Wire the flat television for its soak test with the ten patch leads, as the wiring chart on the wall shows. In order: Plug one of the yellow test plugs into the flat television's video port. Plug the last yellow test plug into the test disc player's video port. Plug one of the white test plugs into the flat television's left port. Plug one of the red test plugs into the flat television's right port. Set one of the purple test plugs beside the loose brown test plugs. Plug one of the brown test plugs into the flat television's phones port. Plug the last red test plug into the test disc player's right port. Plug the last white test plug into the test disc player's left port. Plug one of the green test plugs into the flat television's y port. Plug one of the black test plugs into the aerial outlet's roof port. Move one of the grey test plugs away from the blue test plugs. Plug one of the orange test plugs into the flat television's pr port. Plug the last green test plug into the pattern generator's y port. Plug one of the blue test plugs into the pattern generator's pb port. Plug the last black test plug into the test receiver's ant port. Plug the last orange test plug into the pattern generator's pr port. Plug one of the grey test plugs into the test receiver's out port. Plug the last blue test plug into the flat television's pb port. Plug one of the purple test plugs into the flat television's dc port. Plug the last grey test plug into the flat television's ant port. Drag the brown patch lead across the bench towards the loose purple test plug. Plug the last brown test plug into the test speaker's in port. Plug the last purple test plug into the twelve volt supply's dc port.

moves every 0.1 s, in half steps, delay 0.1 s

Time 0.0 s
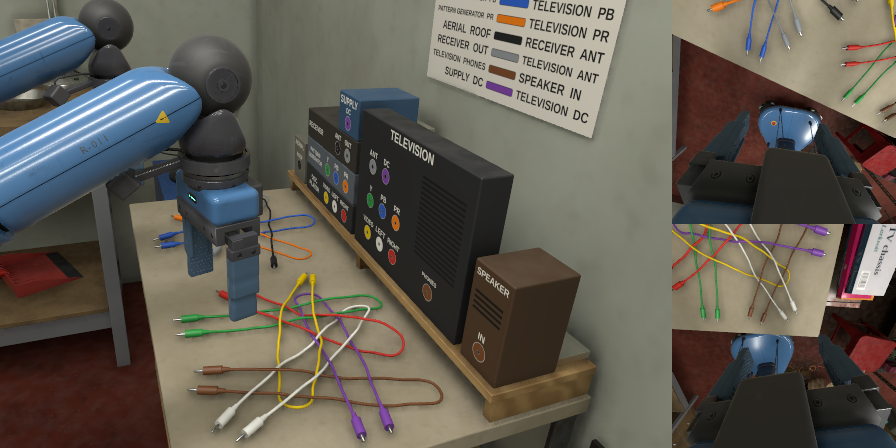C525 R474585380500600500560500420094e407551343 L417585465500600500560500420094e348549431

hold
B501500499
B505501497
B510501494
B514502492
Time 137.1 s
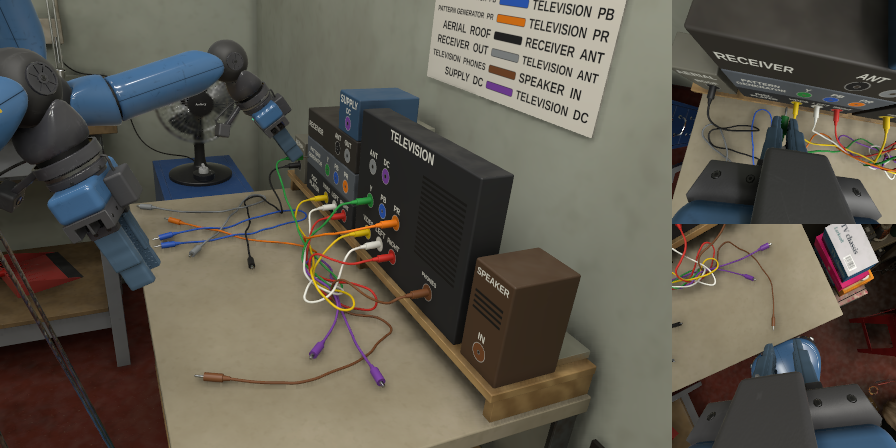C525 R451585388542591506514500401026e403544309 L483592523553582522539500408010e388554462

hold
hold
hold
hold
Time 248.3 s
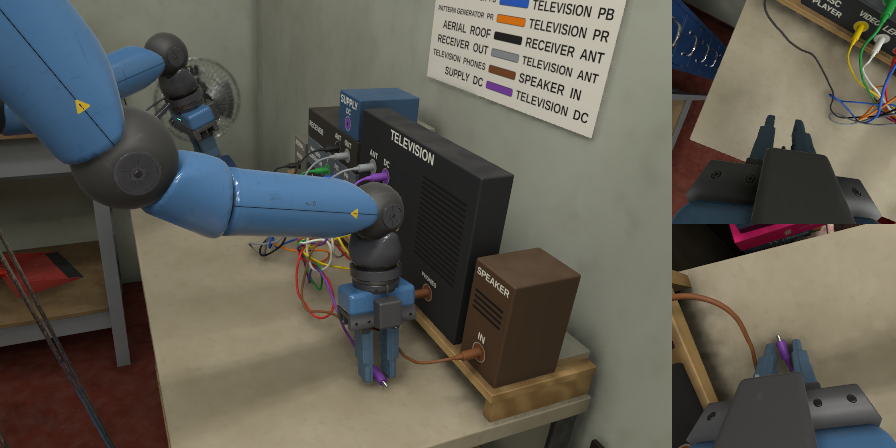C525 R522631403508598479407500463024e453545375 L443597515527594521561500421027e370556448

hold
hold
hold
R498496499
R489476496504500501500
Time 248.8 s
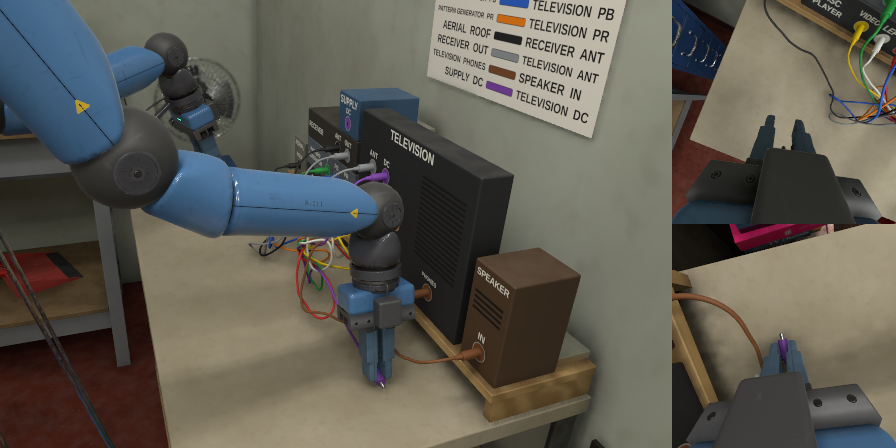C525 R522631403508598479407500463011e453545375 L443597515527594521561500421027e370556448

R479450492506500502500
R466430489506500502500
R456418487504500501500
R446412490
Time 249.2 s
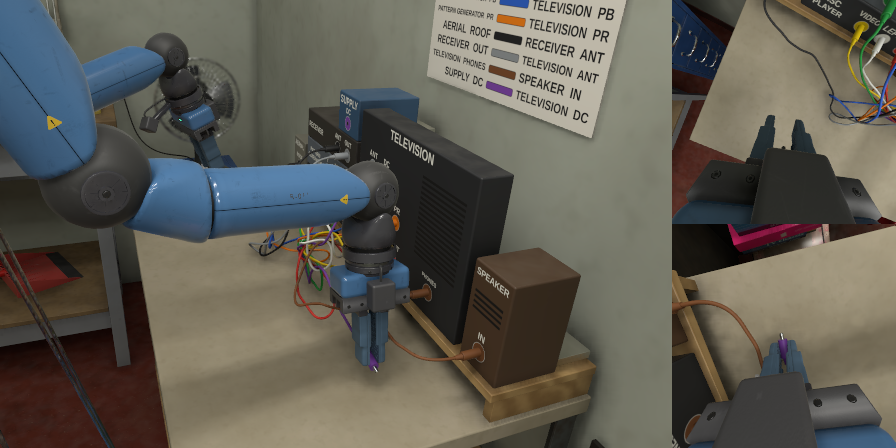C525 R517621402507598483407500463011e446550370 L443597515527594521561500421027e370556448

R441410497499496502500
R444412517497486501500
R452418541496474500500
R464430570492462499500
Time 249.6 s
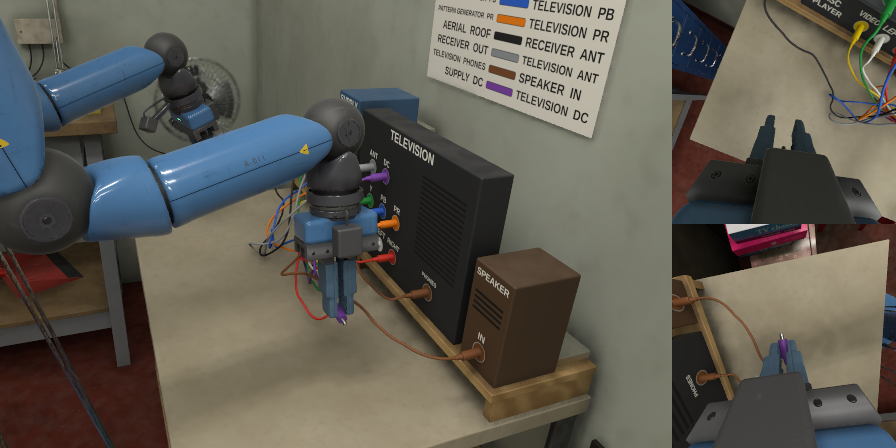C525 R505601402508598484409501458011e436553366 L443597515527594521561500421027e370556448

R476444589493452497500
R483452599493446495500
R486456602494446493500
R486456602494446493500
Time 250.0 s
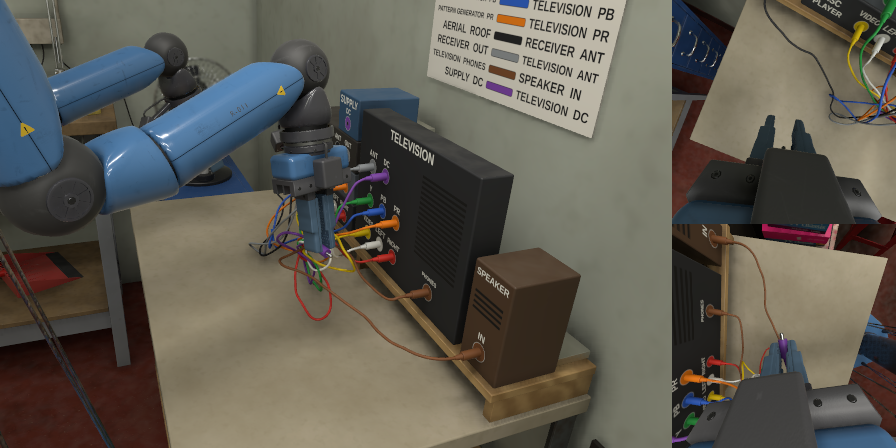C525 R499588420517597483429500430011e437551374 L443597515527594521561500421027e370556448

R486456602497444492500
R486456602497444492500
R486454604497446492500
R486454604499446491500
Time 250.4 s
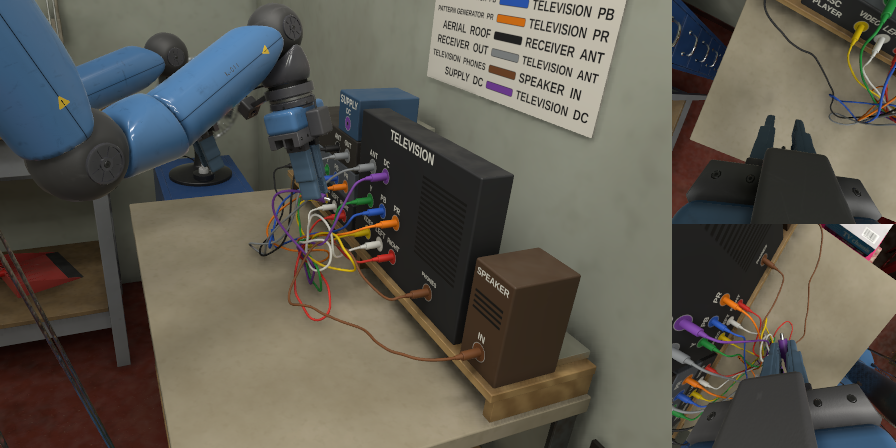C525 R496578443529595489464500407011e438547386 L443597515527594521561500421027e370556448

R486456604501446492500
R485456606501446492500
R487456606501446492500
R495462603503448493500
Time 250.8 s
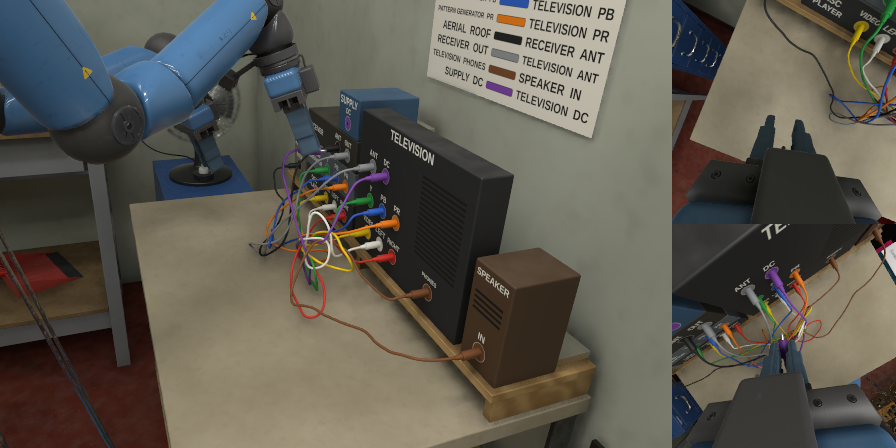C525 R493569466537593501505499400011e439541398 L443597515527594521561500421027e370556448

R508470597505454493500
R526484572504470495500
R537500542503486499500
R528504517
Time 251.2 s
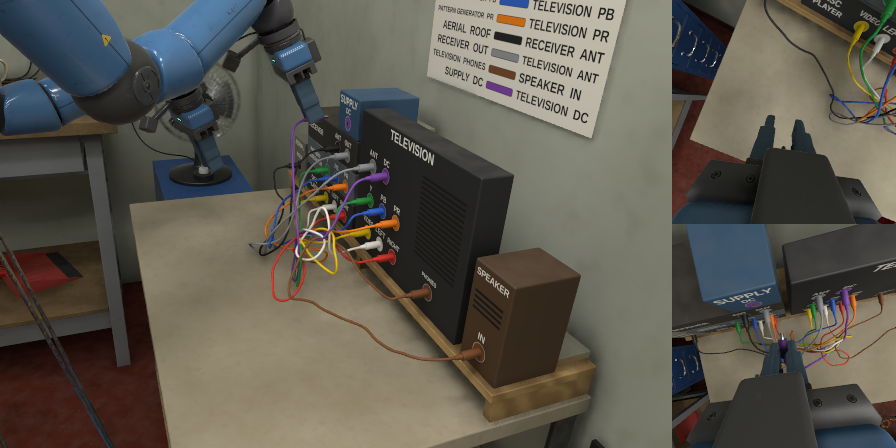C525 R495562487539591515537500407011e441533408 L443597515527594521561500421027e370556448

hold
R501500498501500498500
R499500497
hold
